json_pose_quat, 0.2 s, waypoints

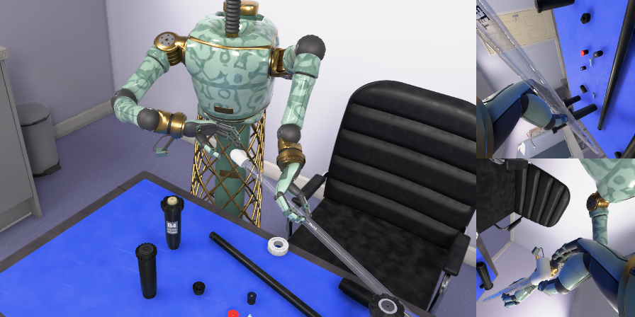R 436 71 265, 49 83 -28, -83 54 13, 47, tips 13 9 105, 18 69 106, 4 69 105. L 567 270 204, 49 68 -54, -82 58 -2, 13, tips 12 -25 104, 16 -53 105, 3 -50 105. Camera 1330 227 848, -82 -12 -56, -18 98 6
{"right": {"position": [0.436, 0.071, 0.265], "rotation": [0.501, -0.345, 0.720, 0.333], "gripper": 0.047, "thumb": [0.013, 0.009, 0.105], "index": [0.018, 0.069, 0.106], "middle": [0.004, 0.069, 0.105]}, "left": {"position": [0.567, 0.270, 0.204], "rotation": [0.427, -0.407, 0.779, 0.213], "gripper": 0.013, "thumb": [0.012, -0.025, 0.104], "index": [0.016, -0.053, 0.105], "middle": [0.003, -0.050, 0.105]}}

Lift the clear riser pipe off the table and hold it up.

{"right": {"position": [0.438, 0.070, 0.264], "rotation": [0.556, -0.505, 0.627, 0.206], "gripper": 0.048}, "left": {"position": [0.566, 0.270, 0.203], "rotation": [0.428, -0.407, 0.779, 0.213], "gripper": 0.000, "thumb": [0.014, -0.046, 0.097], "index": [0.016, -0.036, 0.099], "middle": [0.004, -0.047, 0.104]}}
